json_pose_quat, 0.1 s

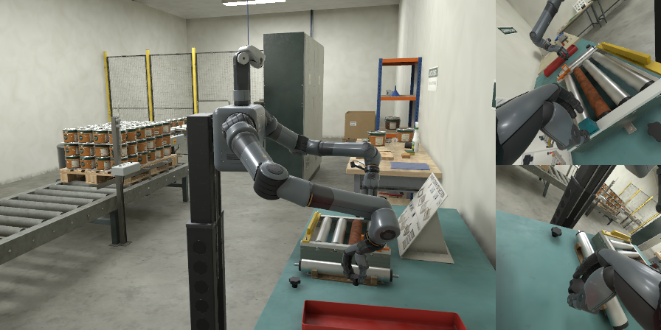R 479 -384 72, 3 -1 -100, -61 79 -3, 29, tips 17 24 124, 26 69 124, 6 70 124, -14 43 57. L 577 201 149, 1 0 -100, 11 99 0, 33, tips 17 -22 124, 26 -72 124, 6 -72 124, -13 -40 67. Base. Camera 355 -1618 666, -17 97 -19, 99 17 -1
{"right": {"position": [0.479, -0.384, 0.072], "rotation": [0.011, -0.322, 0.947, -0.011], "gripper": 0.029, "thumb": [0.017, 0.024, 0.124], "index": [0.026, 0.069, 0.124], "middle": [0.006, 0.070, 0.124], "ring": [-0.014, 0.043, 0.057]}, "left": {"position": [0.577, 0.201, 0.149], "rotation": [0.003, 0.055, 0.998, 0.001], "gripper": 0.033, "thumb": [0.017, -0.022, 0.124], "index": [0.026, -0.072, 0.124], "middle": [0.006, -0.072, 0.124], "ring": [-0.013, -0.040, 0.067]}, "base": [0.000, 0.000, 0.000]}

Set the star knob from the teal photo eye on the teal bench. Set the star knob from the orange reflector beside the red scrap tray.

{"right": {"position": [0.456, -0.424, 0.055], "rotation": [0.012, -0.342, 0.939, -0.015], "gripper": 0.014, "thumb": [0.018, 0.033, 0.122], "index": [0.025, 0.065, 0.124], "middle": [0.006, 0.065, 0.123], "ring": [-0.013, 0.043, 0.057]}, "left": {"position": [0.576, 0.197, 0.149], "rotation": [0.002, 0.066, 0.998, 0.000], "thumb": [0.017, -0.022, 0.123], "index": [0.026, -0.072, 0.125]}, "base": [0.000, 0.000, 0.001]}
